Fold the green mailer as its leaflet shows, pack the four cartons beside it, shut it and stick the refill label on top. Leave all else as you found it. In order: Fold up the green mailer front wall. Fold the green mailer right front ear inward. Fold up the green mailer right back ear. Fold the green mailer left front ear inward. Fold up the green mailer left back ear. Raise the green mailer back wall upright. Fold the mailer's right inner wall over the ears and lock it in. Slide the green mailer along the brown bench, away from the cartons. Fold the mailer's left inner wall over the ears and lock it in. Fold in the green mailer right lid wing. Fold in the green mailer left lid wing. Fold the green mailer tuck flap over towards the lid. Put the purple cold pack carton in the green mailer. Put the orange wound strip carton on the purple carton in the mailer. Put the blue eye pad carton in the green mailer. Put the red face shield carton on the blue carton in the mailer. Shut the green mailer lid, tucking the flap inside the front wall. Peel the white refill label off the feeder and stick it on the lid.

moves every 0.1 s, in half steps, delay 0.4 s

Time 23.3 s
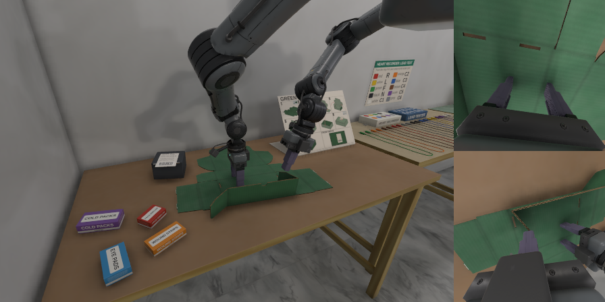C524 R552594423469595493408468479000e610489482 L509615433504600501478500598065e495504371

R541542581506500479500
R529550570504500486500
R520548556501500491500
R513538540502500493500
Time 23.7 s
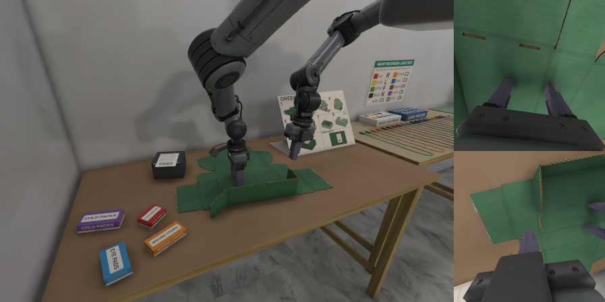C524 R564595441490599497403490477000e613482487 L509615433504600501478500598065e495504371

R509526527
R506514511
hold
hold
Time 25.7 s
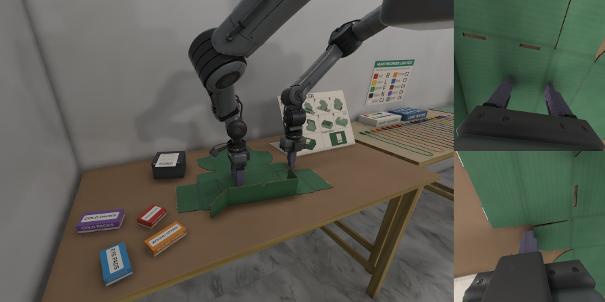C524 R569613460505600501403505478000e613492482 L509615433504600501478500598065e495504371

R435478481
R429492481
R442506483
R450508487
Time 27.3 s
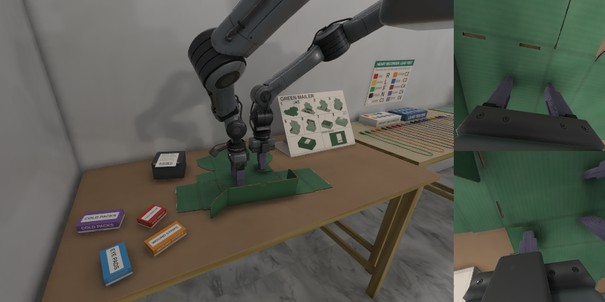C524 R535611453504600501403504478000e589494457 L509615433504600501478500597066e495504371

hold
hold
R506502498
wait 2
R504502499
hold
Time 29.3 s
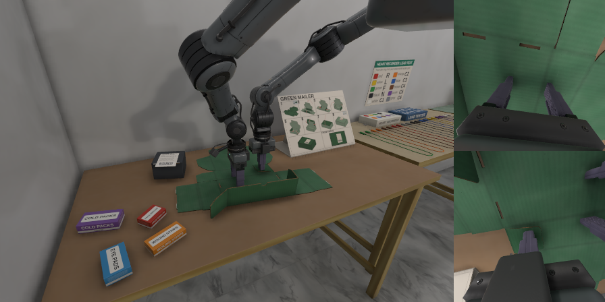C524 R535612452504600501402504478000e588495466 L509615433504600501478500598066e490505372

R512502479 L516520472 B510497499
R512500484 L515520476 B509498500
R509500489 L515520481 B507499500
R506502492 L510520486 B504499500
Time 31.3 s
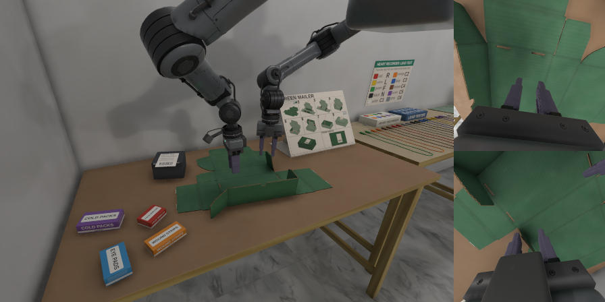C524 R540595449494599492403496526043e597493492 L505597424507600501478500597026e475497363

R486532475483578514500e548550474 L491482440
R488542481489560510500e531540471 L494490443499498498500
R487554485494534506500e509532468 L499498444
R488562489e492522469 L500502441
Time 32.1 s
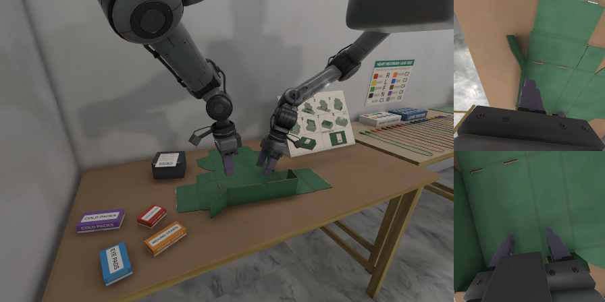C524 R534609439466594492479500598066e618514485 L501587398512599503477500597000e471482337

R513520502 L502504466
hold
hold
L502500499
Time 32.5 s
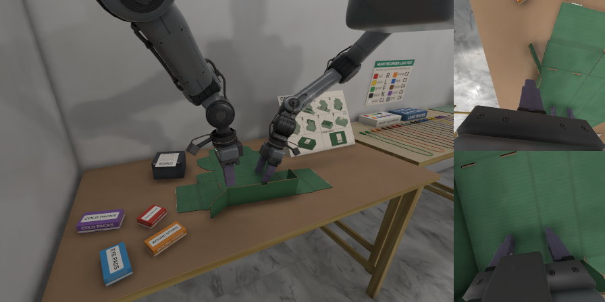C524 R533614438465593492478500598066e617516482 L502589385512599503477500597000e472477327

hold
hold
L504500499
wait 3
L504542492501500497500
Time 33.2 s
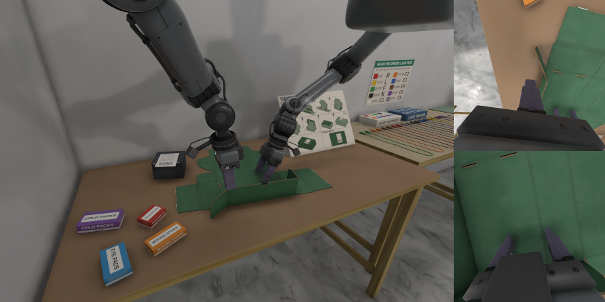C524 R533614438464593492478500598066e617516482 L502589383512599503477500597000e473475324

L502580487501502497500
L490580489502512499500
L472560492503524501500
L459534503503538503500e495512525
L455512517503548503500
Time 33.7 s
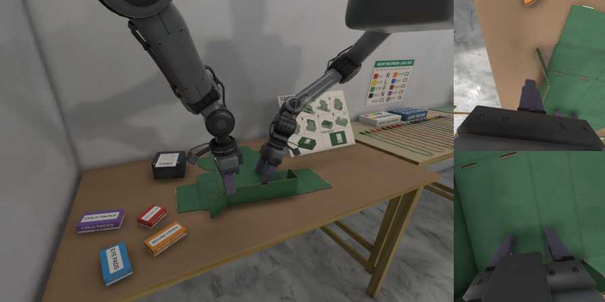C524 R533614438464593492478500598066e617516482 L502595381513599503477500597000e473476325

L455502531504552505500
L466502536502554506500
L477500547502556506500
L488500554504554505500
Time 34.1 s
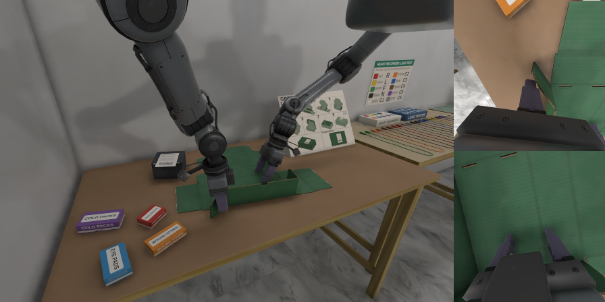C524 R533614438464593492478500598066e617516482 L494606381512599502500498600000e474482329

L501500554504554505500
L515500552502554506500
L524500547501554504500
L529500539503554503500
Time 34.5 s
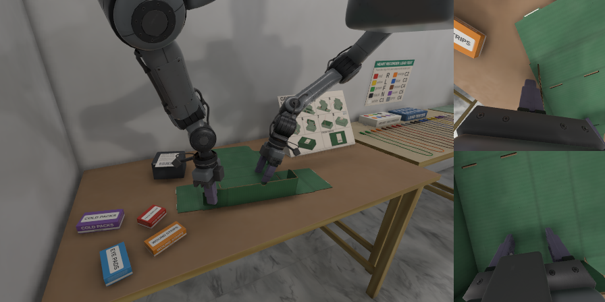C524 R533614438464593492478500598066e617516482 L487606391509600500541497591000e472484336

L537500530504554505500
L543500524504554505500
L549500516503548503500e500506527
L550502505501542504500
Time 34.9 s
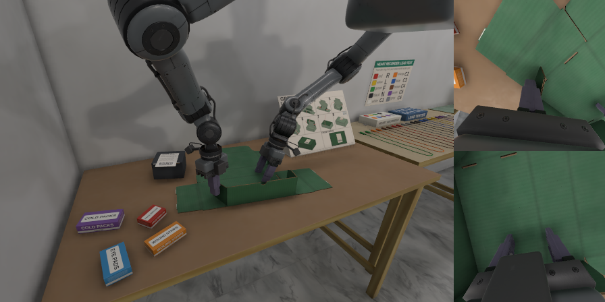C524 R533614438464593492478500598066e617516482 L490606401505600499574497567000e471488346

L547502497501528502500
L542502488500514500500
L539500483
L534500481
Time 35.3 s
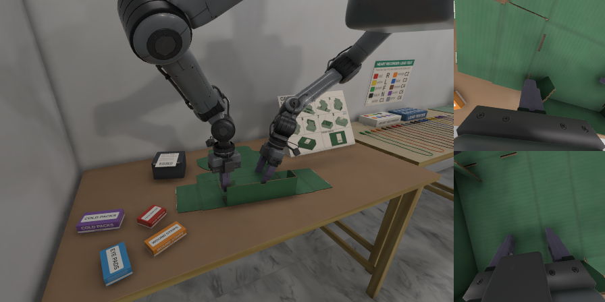C524 R533614438464593492478500598066e617516482 L499606406501600500594499533000e471490352

L523502486
L508502493500500500500
hold
hold
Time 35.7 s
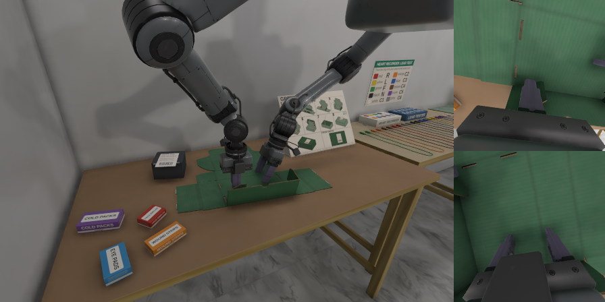C524 R533614438464593492478500598066e617516482 L507606404500600500597500523000e472491353

L487478513
L471454528
L459442534
L452444532
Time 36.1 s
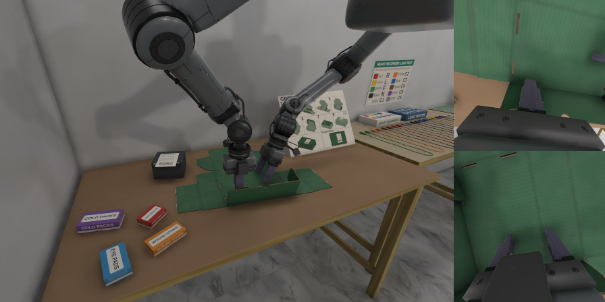C524 R533614438464593492478500598066e617516482 L509606403500600500597500523000e472492352

L433468539499500504500
L417494548498500507500
L413508556498500507500
L413514556498500507500
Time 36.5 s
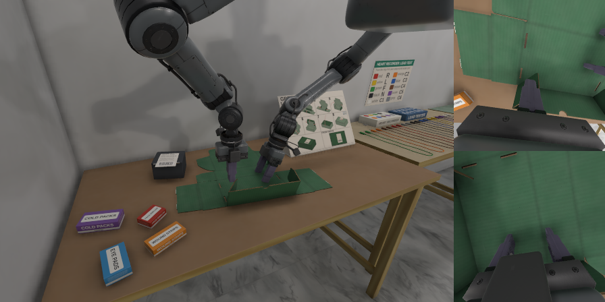C524 R533614438464593492478500598066e617516482 L501596408500600500597500523000e470487353

L424528556
L433540559499500504500e513514565
L448548555
L464548545
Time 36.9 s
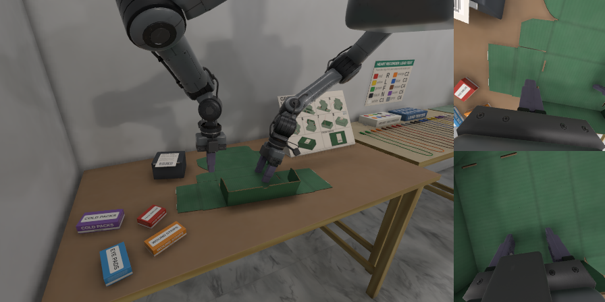C524 R533614438464593492478500598066e617516482 L483594419495600499597505523000e469485358

L476538531501500502500
L486526521
L495514510
L501506502
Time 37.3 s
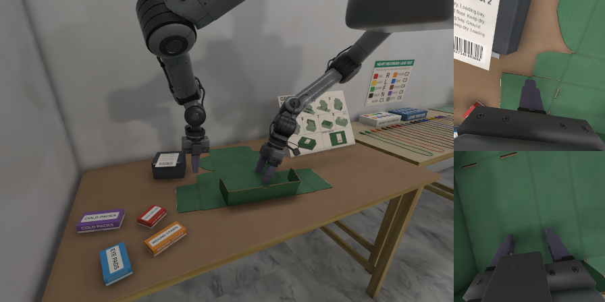C524 R533614438464593492478500598066e617516482 L468603431493600498597507523000e471488372

hold
hold
hold
hold
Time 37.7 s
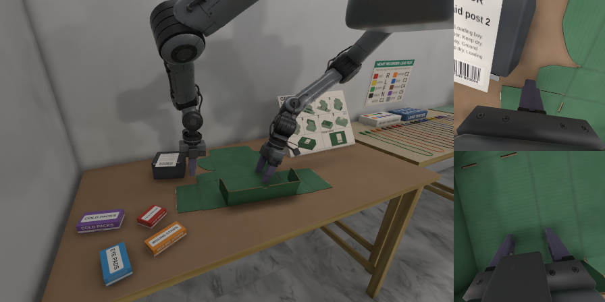C524 R533614438464593492478500598066e617516482 L465608436493600498597507523000e475491379

L504502499
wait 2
L506524500
L511544501
L511538501
L507522502
L509510501
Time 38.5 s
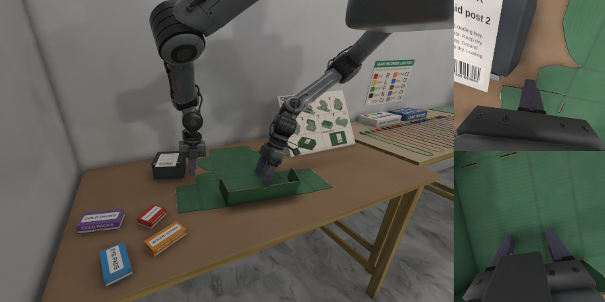C524 R533614438464593492478500598066e617516482 L465608435493600499597508523000e475491379

L516504503
L520504502
L523502505
L525494505
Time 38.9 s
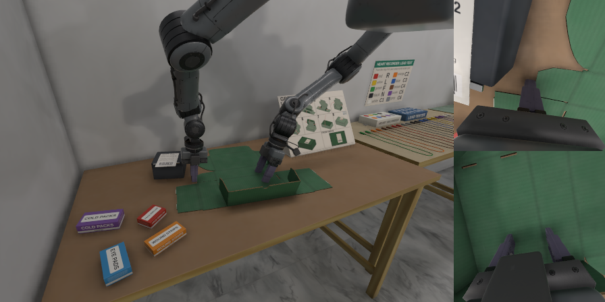C524 R533614438464593492478500598066e617516482 L467615436493600498597508523000e478496382

L525482505
L532468507
L540460508
L549460509
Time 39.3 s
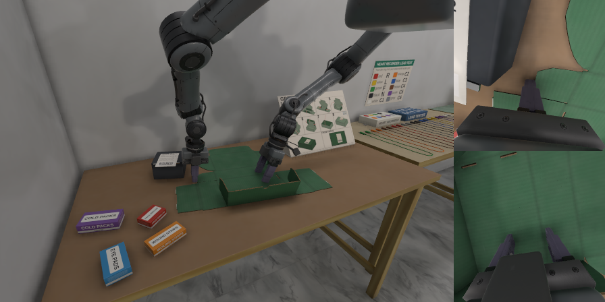C524 R533614438464593492478500598066e617516482 L467615436491600498597509524000e479496382

L558464511
L568474514
L574486516
L579500517
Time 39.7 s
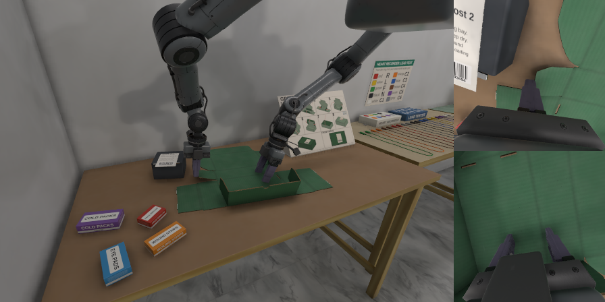C524 R533614439465593492478500598066e617516482 L469608436490599498597510524000e476492380

L571508513
L554506512
L554510512
L552518511500500500500
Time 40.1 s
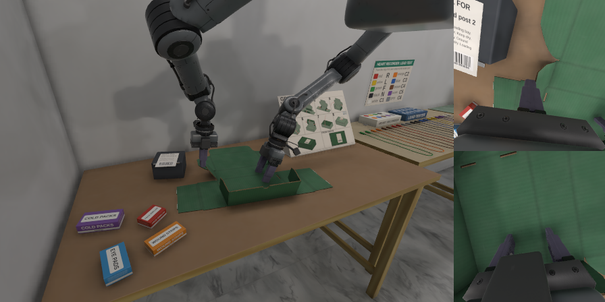C524 R533614439465593492478500598066e617516482 L478600439491600498597509523000e474490379

L545524509
L538528507
L529530505
L520532504
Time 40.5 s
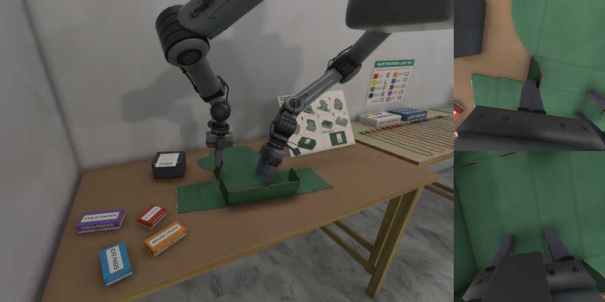C524 R533614439464593492478500598066e617516482 L492602442492600498597508523000e477493383

L518532503
L511520501
L504506501
hold
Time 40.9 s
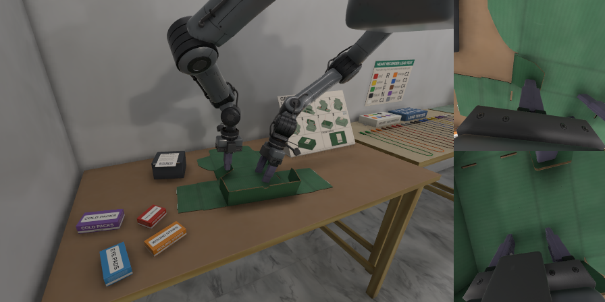C524 R533614439464593492478500598066e617516482 L500607444492600498597508523000e482498387

hold
hold
hold
L500500500
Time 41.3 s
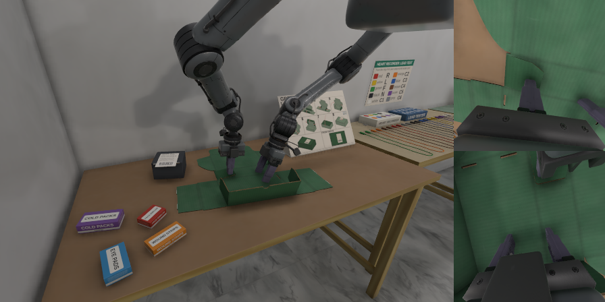C524 R533614439464593492478500598066e617516482 L502612444492600498597508523000e484500388

hold
hold
hold
R508502498 L495472497500500500540
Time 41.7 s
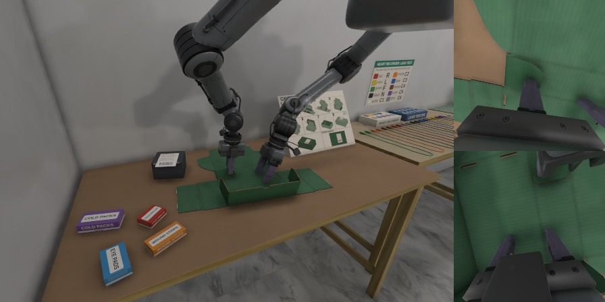C524 R533614439464593492478500598066e617516482 L502612444492600498597508523000e484500388

R504488492 L488440495499500498540
R490484470 L477426499491500492540
R478490446 L465428503483500487540
R477500436 L447446513481498485526
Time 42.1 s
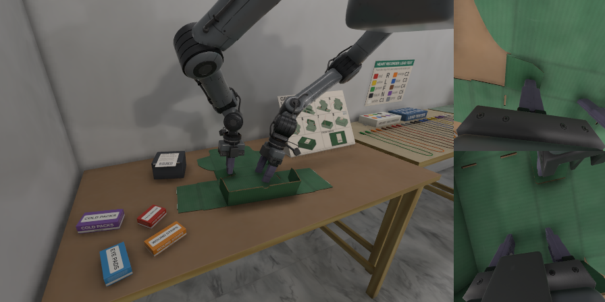C524 R533614439464593492478500598066e617516482 L501611444492600498597508523000e484500388

R480506439e467510462 L439474520483498487500
R488510462500498500500 L454510519
R496512489 L475540512497500497500
R506514500500498500500 L495558504
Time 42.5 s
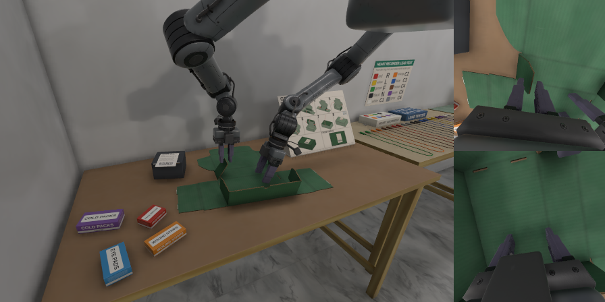C524 R532611432465594492478500598066e615517479 L496597444497600493597504523032e479493388

R509516501 L504556501
R511518503 L502534499
R514524504
R514526504
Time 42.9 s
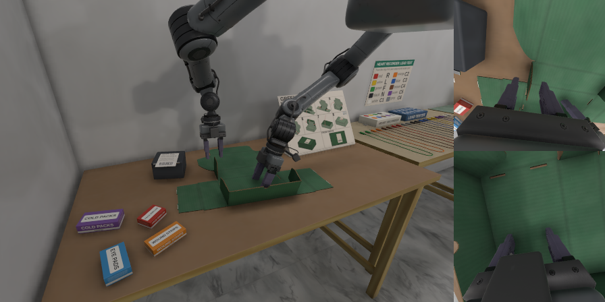C524 R529613424466594492477500597066e610518473 L486597448504599485597500524044e482491396

hold
hold
hold
L503500497
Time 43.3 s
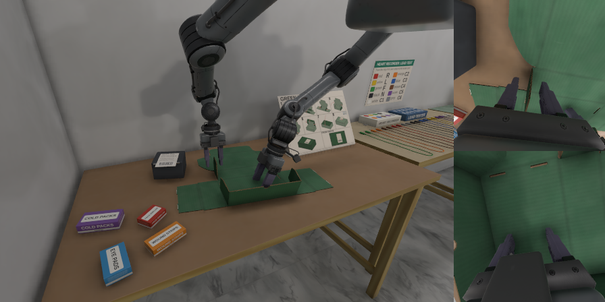C524 R529614424464593492477500597066e611519474 L486605448504599485597500524044e485495398

hold
L504502499
hold
hold
L504500499
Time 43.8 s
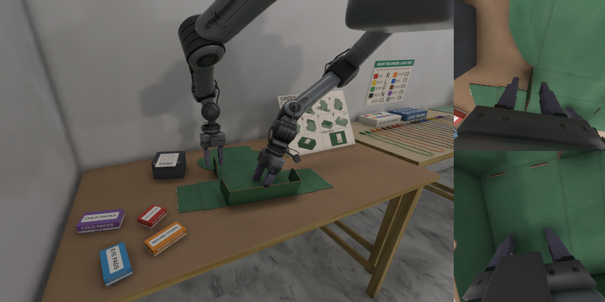C524 R529614424464593492477500597066e611519474 L486605448504599485597500523044e485495398

L504500499500500500494
hold
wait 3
L504500499500500500494
hold
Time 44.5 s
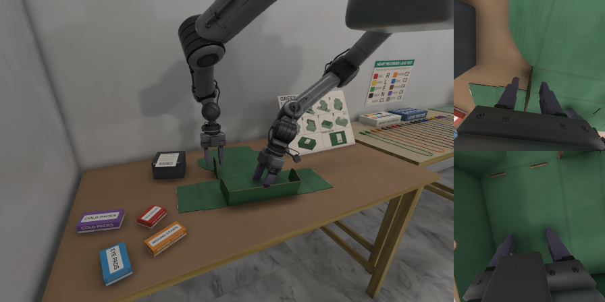C524 R529614424464593492477500597066e611519474 L487605448504599485597500523044e485495398

L502502499500500500494
hold
L504502499500500500494
hold
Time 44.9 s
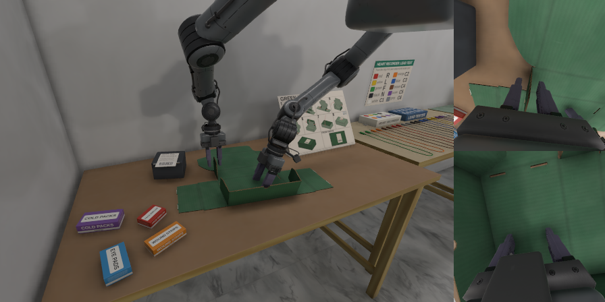C524 R529614424464593492477500597066e611519474 L487605448504599485597500523032e485495398

L503500497500500500494
hold
L502500499499500498495
hold
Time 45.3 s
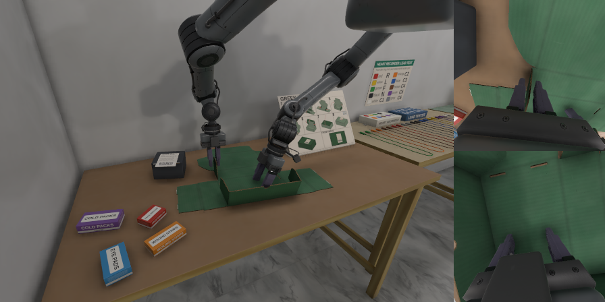C524 R529614424464593492477500597066e611519474 L487605448504599485597500523020e485495398

L503502501500500500497
hold
hold
L504500499
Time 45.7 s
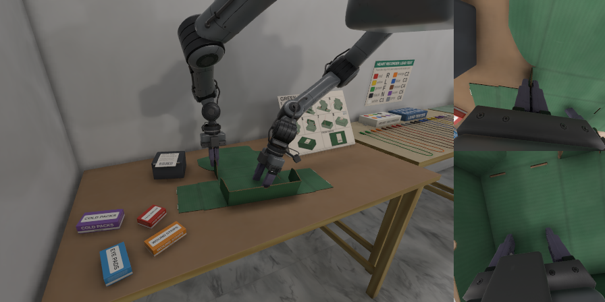C524 R529614424464593492477500597066e611519474 L487605448504599485597500523008e485495398

L507490489
L512478477
L511474469509500501500
L509474470518500505500
L509480461532500507500
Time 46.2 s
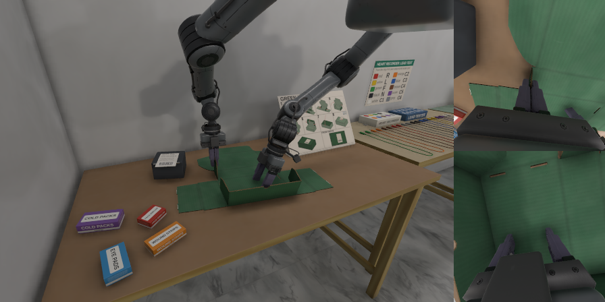C524 R529614424464593492477500597066e611519474 L487605448504599485597500523007e485495398

R514528506 L514476458543502509500
L516482453549502509500
L517492457549500509500e486480366
L517500455540500508500e498486396
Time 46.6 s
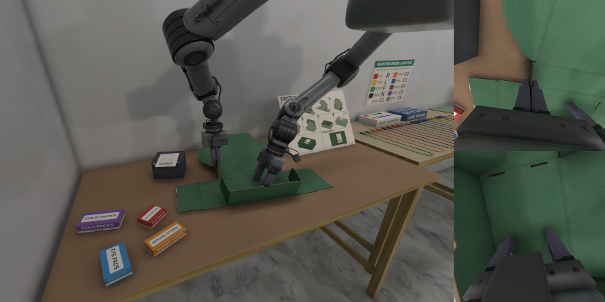C524 R529613424464593491477500597066e611519474 L488601442501600493597500524007e478493385

L516502457529502505500e505492425
L514506460516502503500e506496454
L516510463506502500500
L515514470502502499500
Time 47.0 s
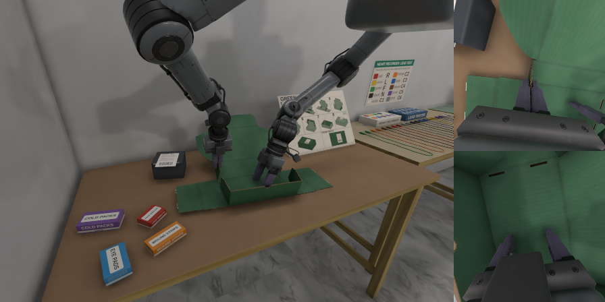C524 R529613423464593491475500597066e611518474 L490599434493596529597500524007e471490355

L515518470500504500500
L514526466
L515530468497502499500
L517526480
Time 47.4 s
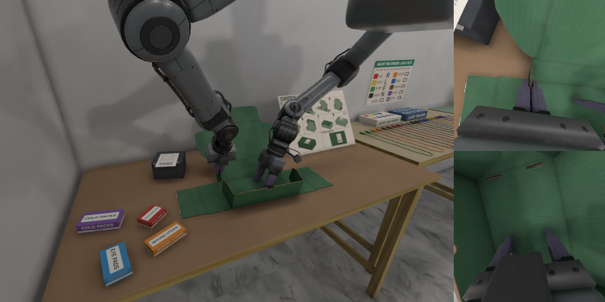C524 R530614422465593490475500597065e611519474 L491600427489590543597500525007e472489343

hold
hold
hold
R508526518 L506512500
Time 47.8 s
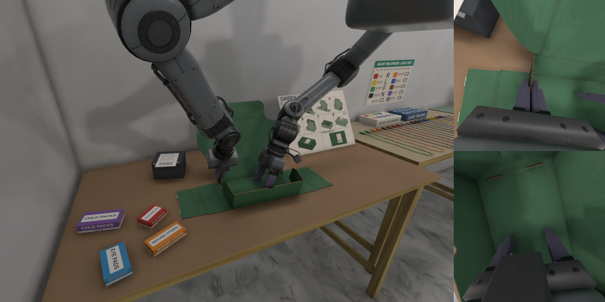C524 R530614422465593491475500597065e611518474 L492602422488588545597500525007e473489340

R504526520 L503512501 B498499500
R499526523 L497512505 B495498500
R494526527 L492512509 B492497500
R490526528 L489512512 B490496500
R486526530 L488512514 B488495500
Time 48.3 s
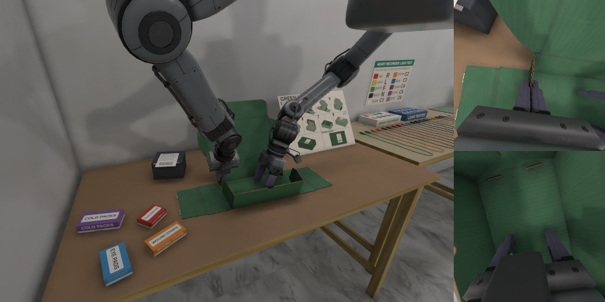C524 R530614422465593491475500597065e611519474 L493603421489588545597499525007e473489340

R485526532 L484512516 B487495501
R485526532 L484512516 B487495501
R485526530 L484510516 B487494500
R485526530 L484510516 B488494500
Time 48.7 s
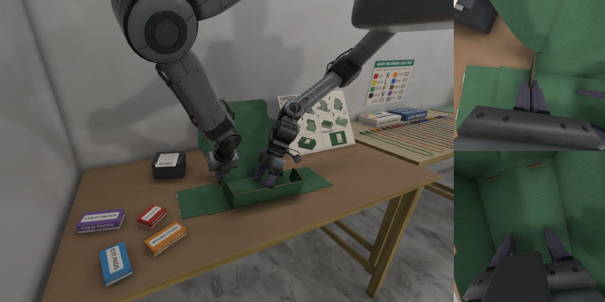C524 R530614422465593491475500597065e612518471 L493603421489589545597500525007e476489339

R488526529 L488510514 B489495500
R492526528 L490510514 B490496500
R496526527 L493510511 B492497500
R501526523 L499510509 B494498500
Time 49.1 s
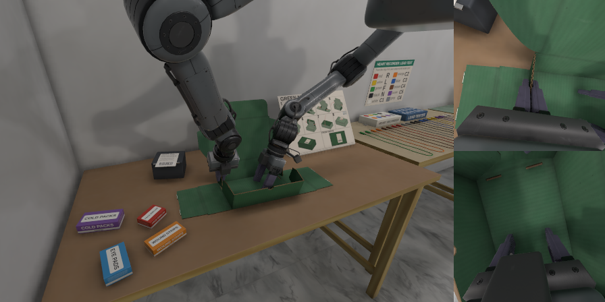C524 R530614422465593491475500597065e614517467 L493603421489589545597500525007e481489338

R504526520 L504510505
R510526518
hold
hold
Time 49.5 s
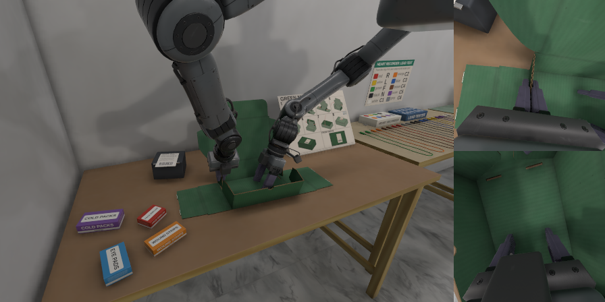C524 R530614422465593491475500597065e616516463 L493603421489589545597499525007e485489337

R513462506500500500460 L504498499503500501500
R521424508500500500460 L505500496504500501500
R529412505502498499460e528484548 L503506495505502503500
R543424509507498496460e526484542 L498510492505500503500
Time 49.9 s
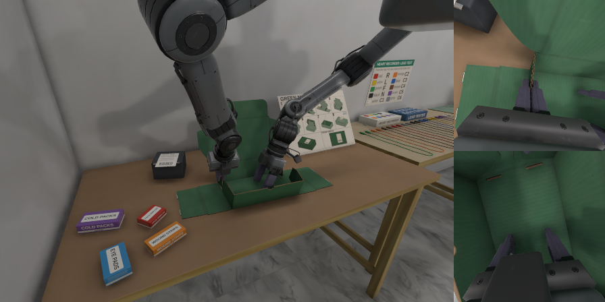C524 R530614422465593491475500597065e616516462 L493603421489589545597500525007e485489337

R564434511512496492460 L500508494
R586446512515490489460
R594462518515476489464
R593474522515460487500
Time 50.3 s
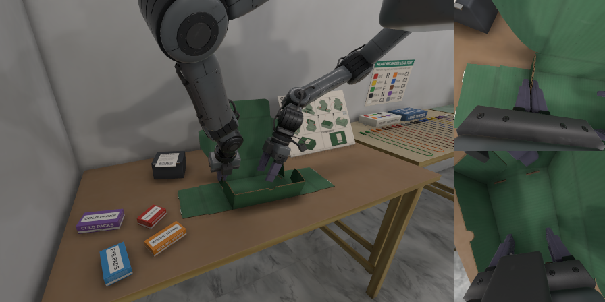C524 R534601423465593492475499597065e621514470 L494603421488587547597500525007e486489335

R593490529512436486500e526468548
R595502532510418484500
R595512539509410482500
R592520537509406482500
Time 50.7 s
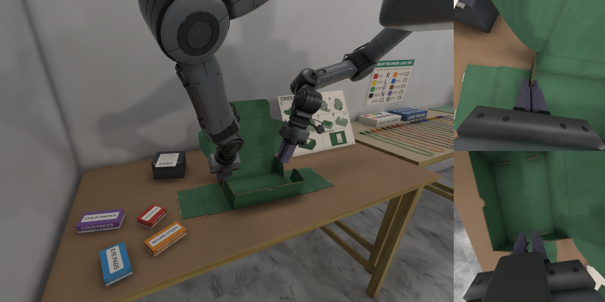C524 R551589426472596498465492593008e628513477 L493604420488587548597500526007e486489335

R586532537510408484500
R580542539510410486500
R569544537511420488500
R554538531510432493500e500484513
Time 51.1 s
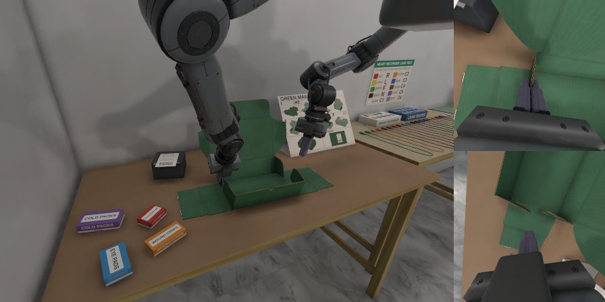C524 R571588433485599494420491559000e635505488 L493604420487587548597500526007e486489335

R538528521508450493500
R526518515505468496500
R513510506501484497500
R505504503
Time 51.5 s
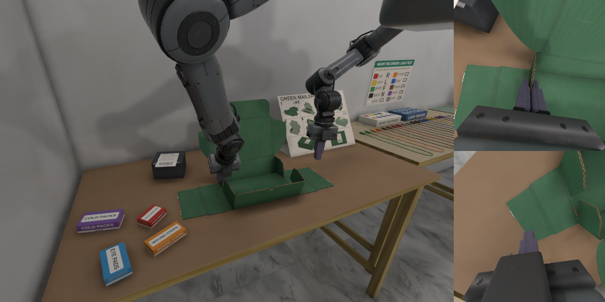C524 R589596442499600496400499496000e638500493 L493604420487587548597500526007e486489335

hold
hold
hold
hold
